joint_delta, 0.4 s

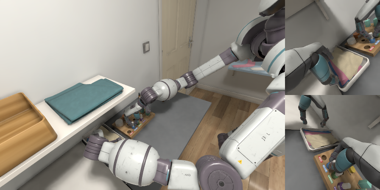R joints 69 8 -60 86 15 -77 49, 775 164 78, 5 1 -100, 98 20 5, 5, tips 22 43 153, 30 67 154, 5 70 155. L joints 66 39 -29 64 82 -59 -48, 885 377 95, 15 -14 -98, -71 67 -20, 74, tips 21 -10 153, 30 -105 155, 5 -105 154. Torso joints 483. Base. Camera 474 752 755, 27 -78 -57, -96 -27 -9

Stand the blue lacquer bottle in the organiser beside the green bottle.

R500500500500500500500504t500499500i500502500m500502500 L500500500500500500500501t500500500i500500500m500500500 B500500500
